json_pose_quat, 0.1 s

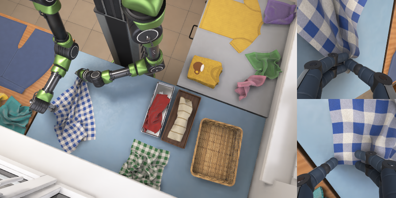R 472 -292 31, 0 0 -100, 36 93 0, 30, tips 0 -25 145, 12 23 146, -12 23 147. L 231 -178 48, 0 -47 -88, -14 -87 46, 0, tips 0 6 142, 12 -5 144, -12 -5 144. Base. Camera 485 386 1268, -22 -7 -97, -35 94 1
{"right": {"position": [0.472, -0.292, 0.031], "rotation": [0.000, 0.184, 0.983, 0.000], "gripper": 0.030, "thumb": [0.000, -0.025, 0.145], "index": [0.012, 0.023, 0.146], "middle": [-0.012, 0.023, 0.147]}, "left": {"position": [0.231, -0.178, 0.048], "rotation": [0.241, 0.968, -0.067, 0.015], "gripper": 0.000, "thumb": [0.000, 0.006, 0.142], "index": [0.012, -0.005, 0.144], "middle": [-0.012, -0.005, 0.144]}, "base": [0.000, 0.000, 0.000]}

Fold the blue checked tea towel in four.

{"right": {"position": [0.472, -0.298, 0.024], "rotation": [-0.001, 0.215, 0.977, -0.004], "thumb": [0.000, -0.024, 0.146], "index": [0.012, 0.024, 0.147]}, "left": {"thumb": [0.000, -0.008, 0.135], "index": [0.012, 0.007, 0.139], "middle": [-0.012, 0.005, 0.139]}}
